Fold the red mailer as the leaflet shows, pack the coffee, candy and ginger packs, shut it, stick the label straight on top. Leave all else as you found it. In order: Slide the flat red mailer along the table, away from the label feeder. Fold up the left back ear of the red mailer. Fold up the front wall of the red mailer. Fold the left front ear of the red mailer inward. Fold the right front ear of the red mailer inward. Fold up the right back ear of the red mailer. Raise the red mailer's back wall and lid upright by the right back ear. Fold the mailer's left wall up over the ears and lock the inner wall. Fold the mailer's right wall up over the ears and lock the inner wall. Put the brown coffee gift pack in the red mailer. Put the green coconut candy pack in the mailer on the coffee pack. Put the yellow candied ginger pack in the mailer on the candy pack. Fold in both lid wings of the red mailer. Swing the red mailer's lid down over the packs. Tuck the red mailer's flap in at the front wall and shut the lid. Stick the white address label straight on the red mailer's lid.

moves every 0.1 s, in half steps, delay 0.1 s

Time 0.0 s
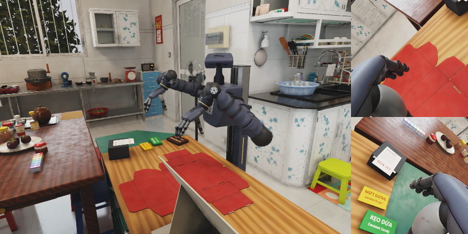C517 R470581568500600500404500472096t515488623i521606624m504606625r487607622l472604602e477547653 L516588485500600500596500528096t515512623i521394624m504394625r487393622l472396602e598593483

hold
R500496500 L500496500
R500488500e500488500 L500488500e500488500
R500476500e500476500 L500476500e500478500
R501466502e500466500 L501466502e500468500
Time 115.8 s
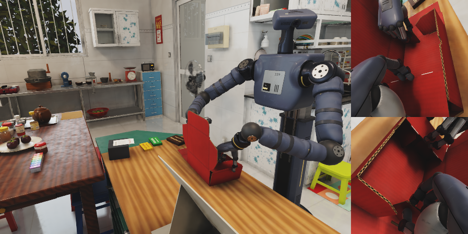C517 R526628505484598493532499405000t522539607i519552609m506546561r490543556l478542550e545574605 L553617463496600505568507427068t511496624i524418625m507408624r491460562l479460556e644594437

L496508506t505462494i498518498m499518498r499500497l500500498
L496510506496496495500t506456491i498520497m499520497
L498514505495496493500r500500497l501499498
L498516505493496492500t507461493i498518497m499518498r500499497l501499498
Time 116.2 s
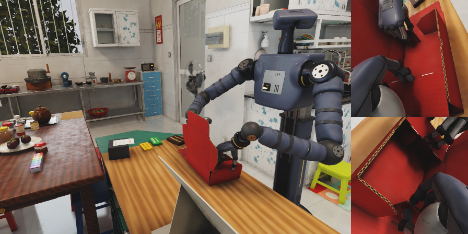C517 R526628505484598493532499405000t522539607i519552609m506546561r490543556l478542550e545574605 L553617463496600504570506428063t511493624i524420625m507411625r490460561l479461556e644594438

L496518506490498491500t507464494i498516498m499517498l501499498
L496520506490498489500t507468496i498514499m499514499r500499497l500500498
Lt506471497i498511499m499512500l500500498
Lt506474498i498509499m499510500r500499498l500500498
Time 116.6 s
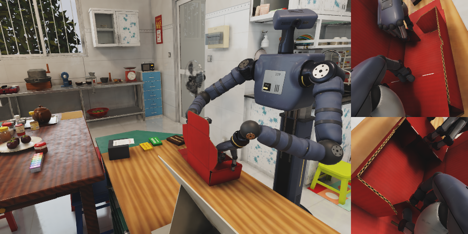C517 R526628505484598493532499405000t522539607i519552609m506546561r490543556l478542550e545574605 L553617464497600502570503429064t510495624i524421625m507411624r490459558l479460553e643593438

Lt506473498r500499498l500499498
Lt506468497i498511499m499512500
L498520501495498493500t506466496i498512499r500499499
R497510499 L501516497504502501500t506469497i498510499m499511500
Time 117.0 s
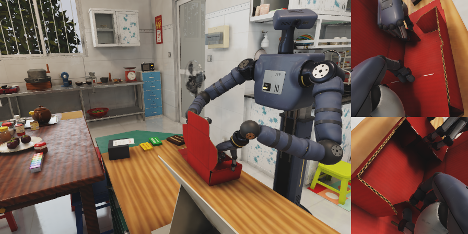C517 R526628505484598493532499405000t522539607i519552609m506546561r490543556l478542550e545574605 L553617464497600502570503429064t510496624i524422625m507412624r490458556l478459551e643593438

L502510493514506510500t504479499i499507499m499507500e520512508
R495508498 L501504491518508515500t501495500i500503499m500503499
L500496489521506518500t499503500i500501500m500501499
L500490489522506520500t499504500i500499500m500499499
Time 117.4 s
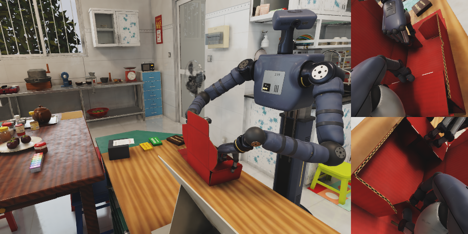C517 R525628505484599493532499405000t522539607i519552609m506546561r490543556l478542550e545574605 L553617463488598514566519427064t511495624i524420625m507412625r490457556l478459551e647595439

L501490491522508520500t499500500i500501500m500500499
L496498499518510515500t500501500i500500499m500498500
L492506507512510510500t500499500i500501500m500501500r500501500
R497508499 L491508510509508507500
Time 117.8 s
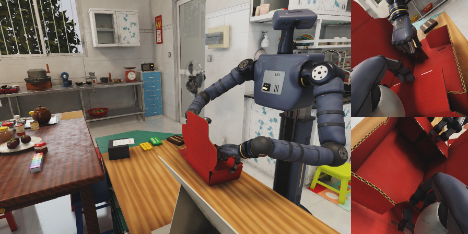C517 R525628505484599494532499405000t522539607i519552609m506546561r490543556l478542550e545574605 L552616462477593529558537427068t510499624i524420624m507411624r490457556l478459551e650597440

L493510509m500502500
L494508507503502501500
L497504503t500497501
Li500501500
